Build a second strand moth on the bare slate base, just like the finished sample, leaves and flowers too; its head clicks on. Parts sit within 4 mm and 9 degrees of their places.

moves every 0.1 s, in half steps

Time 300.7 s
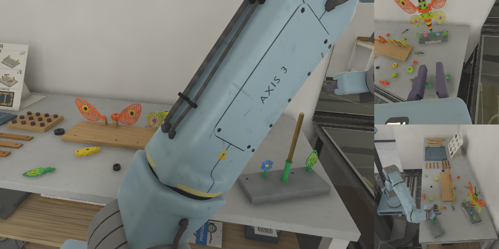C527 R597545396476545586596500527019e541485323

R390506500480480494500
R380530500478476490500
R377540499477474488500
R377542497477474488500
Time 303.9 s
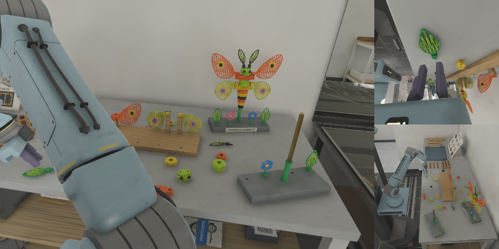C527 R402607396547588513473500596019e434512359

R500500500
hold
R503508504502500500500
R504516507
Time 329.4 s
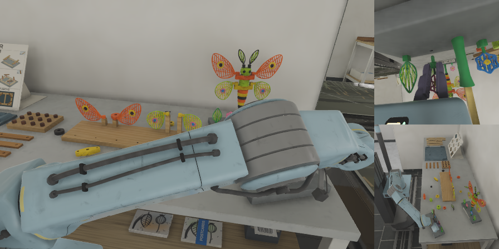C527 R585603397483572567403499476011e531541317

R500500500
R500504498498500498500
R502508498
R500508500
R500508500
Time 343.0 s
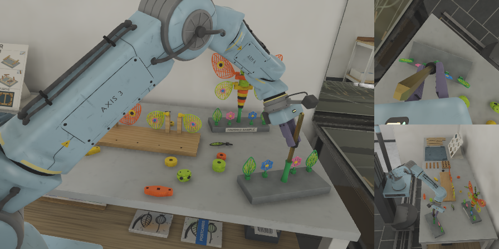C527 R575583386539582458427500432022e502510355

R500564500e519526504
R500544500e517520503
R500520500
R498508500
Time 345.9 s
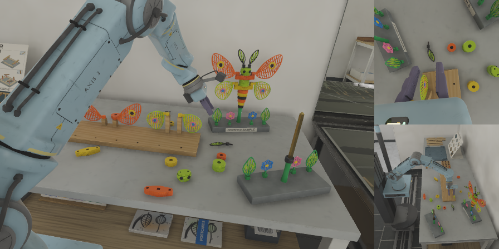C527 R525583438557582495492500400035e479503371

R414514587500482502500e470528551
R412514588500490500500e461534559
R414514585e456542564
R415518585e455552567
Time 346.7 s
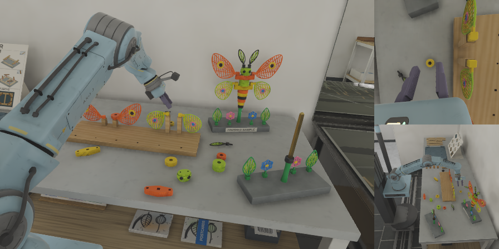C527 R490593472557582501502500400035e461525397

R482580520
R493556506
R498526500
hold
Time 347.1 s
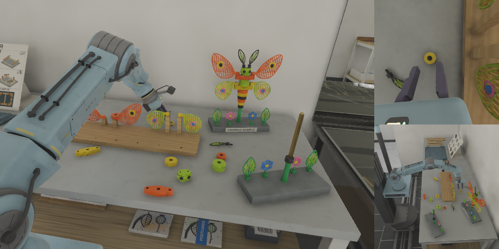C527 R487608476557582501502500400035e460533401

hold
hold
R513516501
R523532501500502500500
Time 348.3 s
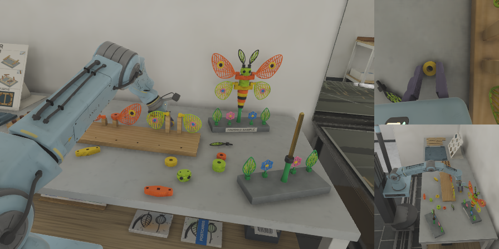C527 R492615477558582501501500400026e462539403

hold
R500494500e508500498
R500486500
R502476500
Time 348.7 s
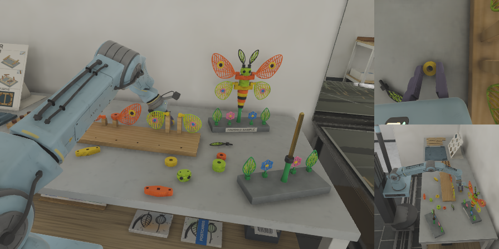C527 R492613477558582501501500400026e463538403

R500472500
R500480500
hold
hold
hold
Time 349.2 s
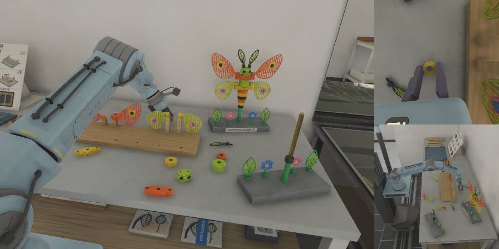C527 R492609477558582501501500400026e463536402

R502468500
R505432495
R520406477500502502500
R539400459500506502500
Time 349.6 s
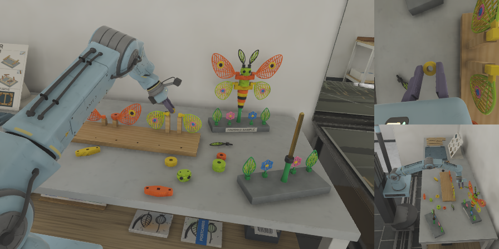C527 R494597475557582500500500400026e463528398

R559412439500506500500
R572432422500506500500e545426433
R582448412500506500500
R587454406500506500500
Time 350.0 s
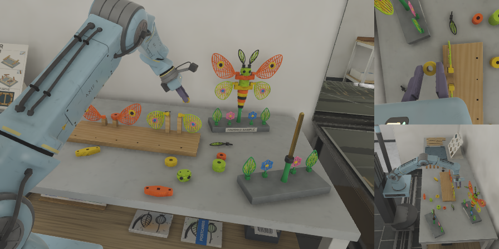C527 R509581458557582498496500400026e471511384

R585458407500506500500
R585460409500508500500
R587460406500508500500
R587458406500506502500e532462428
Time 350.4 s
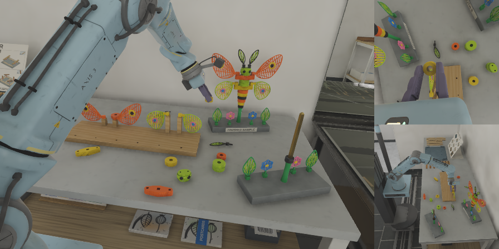C527 R528572438557582495491501400026e478500368

R585458409498504502500e530468430
R585460409498504500500e523472434
R585458409e519474435
R587458406e517478435
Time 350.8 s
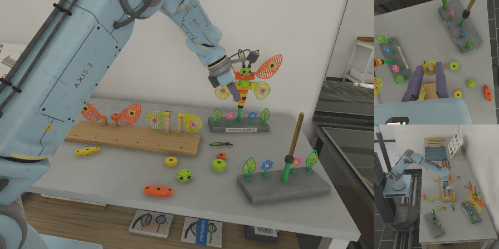C527 R547562417556582493488500401026e484493352

R585460409e518482439
R585460409e518486441
R587460406e519492445
R583466409
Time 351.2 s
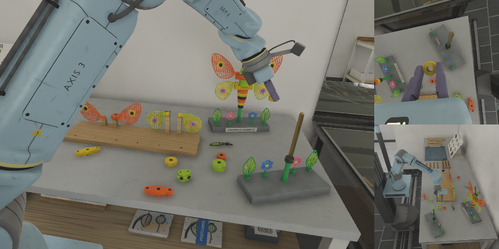C527 R566554397556582493488500401026e488490339

R567488427
R550508447
R529510472
hold
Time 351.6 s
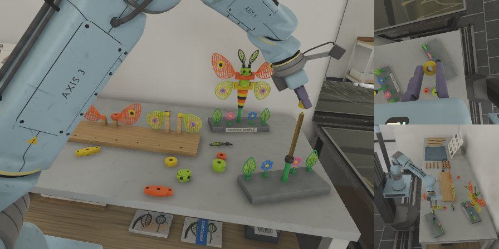C527 R577553384556582493488500401026e492491333

hold
hold
R498506500
R498512500
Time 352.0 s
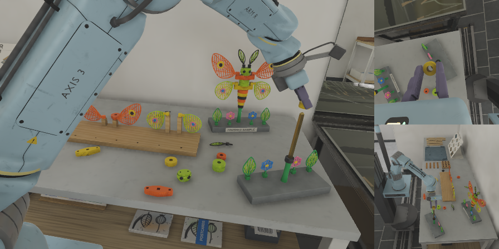C527 R577554385556582493488500401026e492491334

R498516500
R500518500
R500518500
R500526500
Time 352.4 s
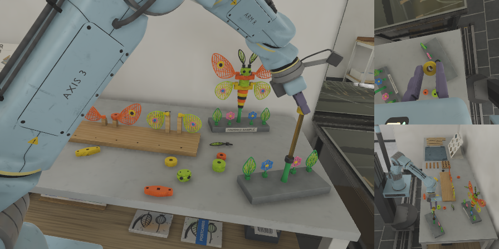C527 R577557385556582493488500401026e492492334

R500548500
R500574500
R500590500
R500594500e530528514
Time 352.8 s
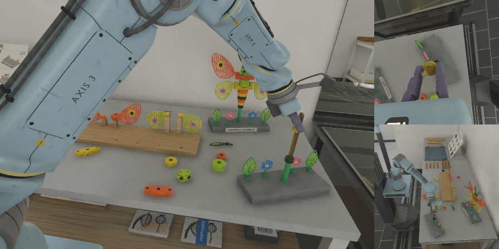C527 R577572385556582493488500401026e496495337

R500592500e530530516
R500584500502500500500e524530517
R498554502e515520513
R498524500
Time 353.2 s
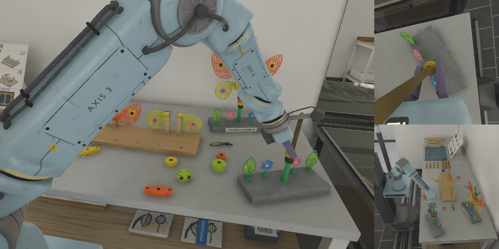C527 R577589385557582493488501401026e501501340

R500506500
R500502500
hold
hold
R500500500500500500506
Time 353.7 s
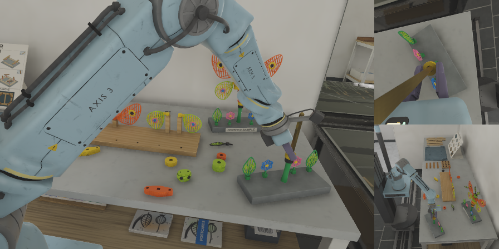C527 R577589385557582494488501401026e501501340

hold
hold
R500500500
hold
R497498496
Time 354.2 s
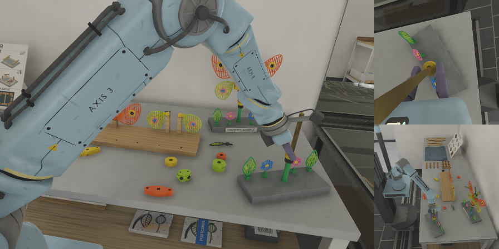C527 R577589385557582494488501401032e501501340

R491488496
R484474499
R474462503
R466452505
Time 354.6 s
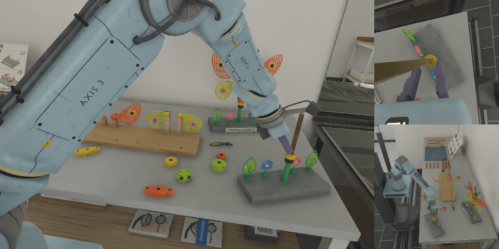C527 R572583385557582494488501401032e498497339

R465456509
R469472517
R464496532498504500500
R445524550498508500500
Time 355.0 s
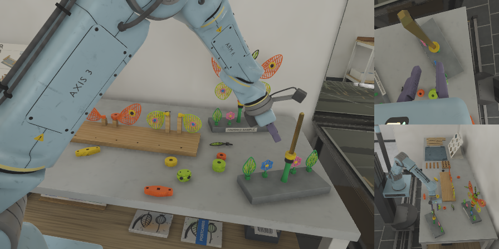C527 R564579390557582492486500401032e492493340

R430546566500510500508
R426556566500514500500e492524561
R424560567500516500500e493530567
R424560567500516500500e490534571
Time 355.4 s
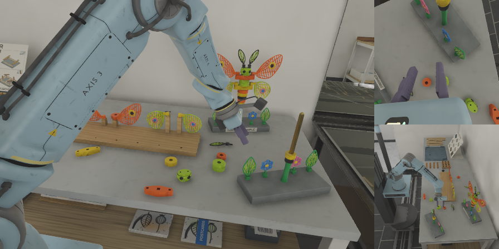C527 R547591405555582486475501403040e490498353

R424562567500514500500e487540574
R429564564500512500500e486544570
R442560553500510500500e490542561
R459552537500506500500e495536546
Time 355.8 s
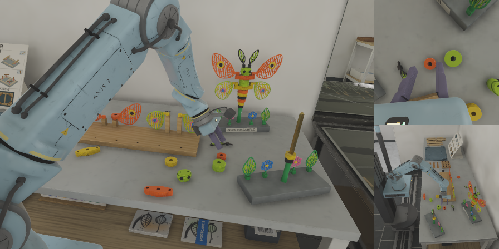C527 R533605417554582481467500406040e487507369

R477536519e499524527
R491516506
R498504500500500500500
hold
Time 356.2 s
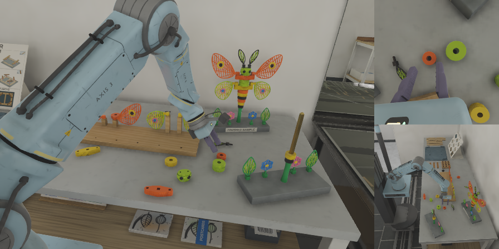C527 R531608419554582481467500406040e487510372

hold
R511516496
R523532491
R525534491
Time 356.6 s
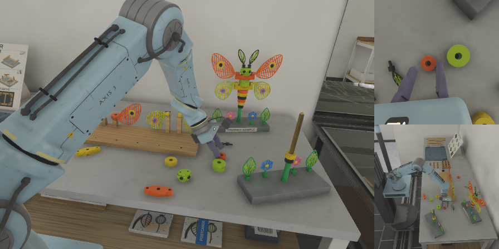C527 R534612418554582481466500406040e489513373

R517526494500500500495
R510514500
R505504505
hold
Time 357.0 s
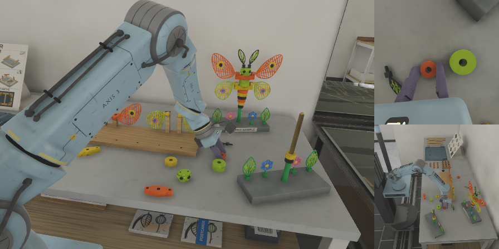C527 R537615418554582481466500406035e490515374

hold
R500500500500500500494
hold
hold
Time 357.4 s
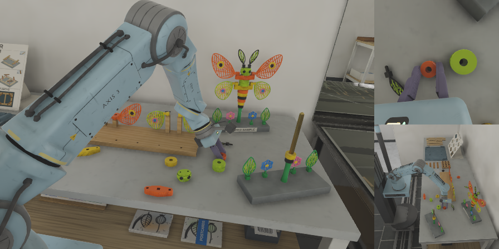C527 R537615418554582481466500406031e490515374

R500494500
R500486500
R500476500
R500470500
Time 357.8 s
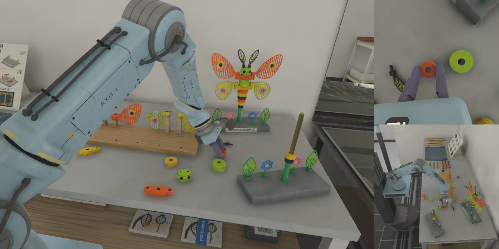C527 R537611418554582481466500406031e490514373

R500480500
hold
R500500500
hold
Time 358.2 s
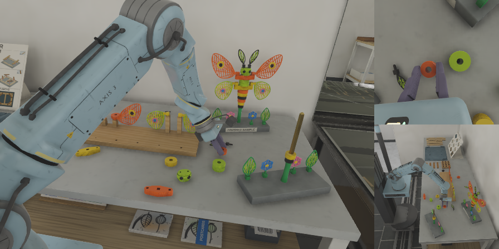C527 R537610418554582481466500406031e489512372

R500496500
R500474500
R500448500500498500500
R500418500500496500500
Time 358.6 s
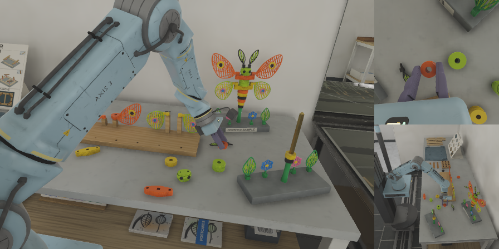C527 R536602418554582482467500405031e488509370

R504398499500494500500e481448457
R512388489500494500500e483448448
R526392478500492500500
R544402466500490500500
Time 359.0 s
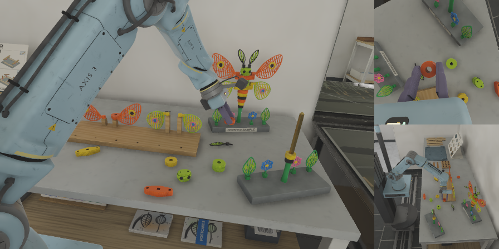C527 R540578415555582485473501404031e483497360

R558416453500490500500
R570430443500490500500
R576438435500490500500
R580442432500490500500
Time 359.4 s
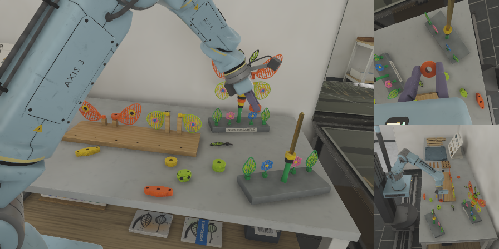C527 R556563402556582489481500402031e484491347

R580444432500490500500
R578448433500492500500
R575456437500492500500e525500454
R561476449
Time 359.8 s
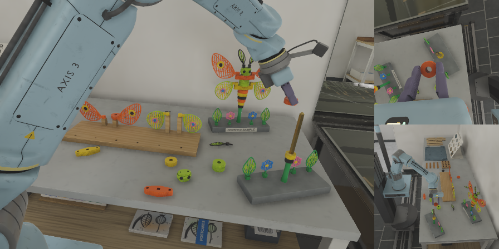C527 R572552388557582493487500401031e488489336

R545496460500498500500
R523502483500498500500
hold
R500500500
hold
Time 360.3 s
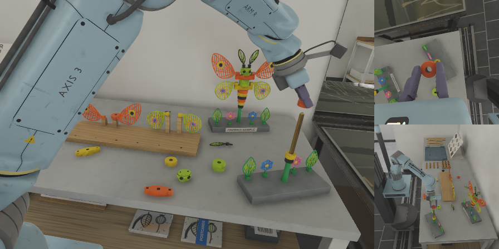C527 R577552384556582494488501401031e491490333

R500502500
R500508500
R500516500
R500518500
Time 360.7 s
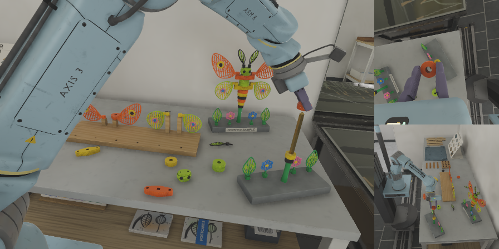C527 R577555384557582493488500401031e491491334

R500518500
R500518500
R500524500
R500544500
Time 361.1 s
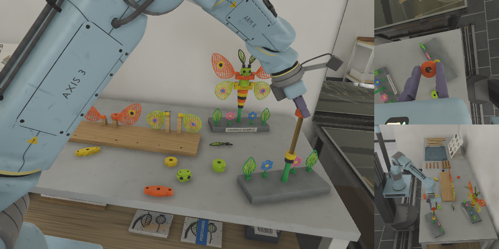C527 R577560384557582494488501401031e492491334

R500566500
R500580500
R500584500
R498582500
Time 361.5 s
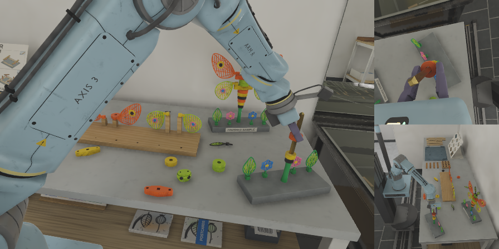C527 R577577384557582493488500401031e496496337

R500572500e525526513
R500546500
R500524500
hold
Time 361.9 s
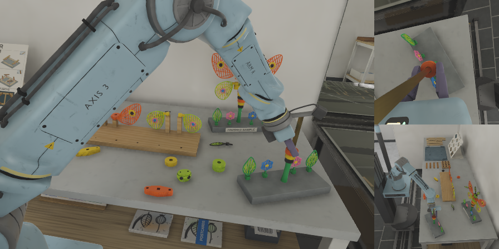C527 R577586384557582493488500401031e500500340

hold
R500500500
hold
hold
R500500500500500502506
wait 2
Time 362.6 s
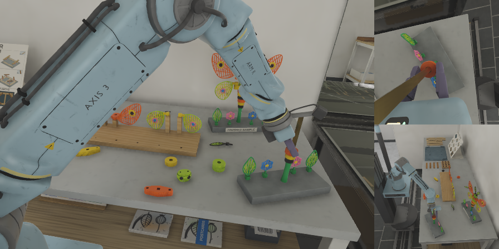C527 R577586384556583494488501401033e500500339

hold
hold
R498498498
R495494495
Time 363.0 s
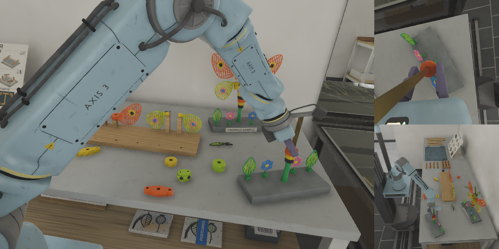C527 R576586384556583494488501401037e500500339

R487480497
R480468500
R470458504
R464452505
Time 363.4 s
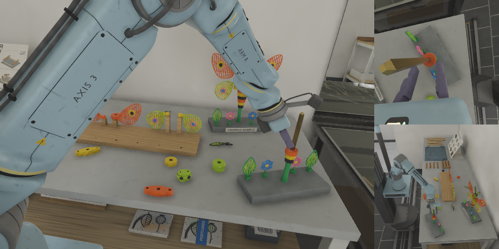C527 R571578384556583494488501401037e495495338

R457452511
R444460518
R422480528
R401502535498498500507
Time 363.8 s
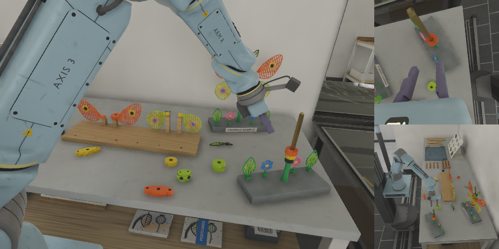C527 R557572389556583494488501401037e486488338

R386514542
R378520544500498500500e453482522
R378522542e459488521
R378524542500498500500e459490527
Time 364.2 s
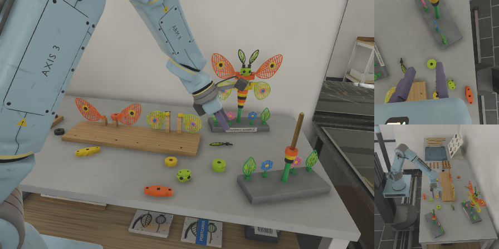C527 R530576398556582495490500401044e475484342

R376524544e459494531
R374522544500498500500e462498532
R376522544500496500500e467502536
R376522544
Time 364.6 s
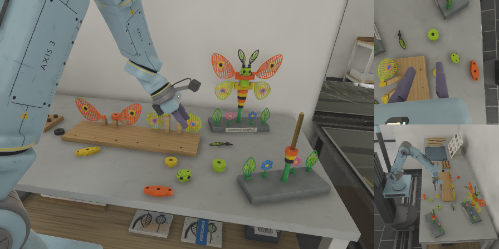C527 R503581407557582496492501400044e466484350

R376524542498498500500
R376522542498498500500
R376524544500496500500
R376524544e466522554
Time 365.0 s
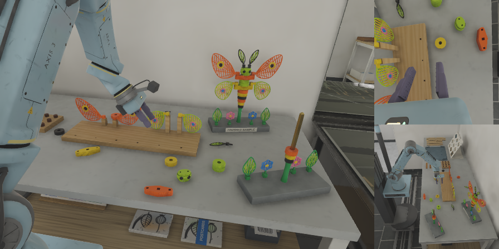C527 R479586416557582497494500400044e458486361

R378522544500498500500e466526554
R376522544500496502500e459530558
R378522542e453532557
R378522542500498500500e447538558
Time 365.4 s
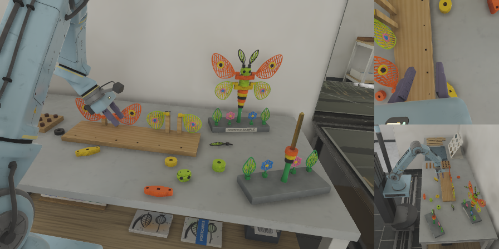C527 R449591426557582498497501400044e449493373

R376524544e441544559
R378524542500496500500e436544556
R378524542e431548553
R378522542500498500500e426552548
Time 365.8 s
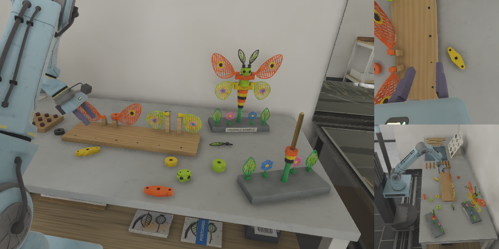C527 R425595434557582499499500400044e435503386

R376524544500498500500e419558543
R376524544500496500500e416562538
R382526541e415566534
R387528538e414570528
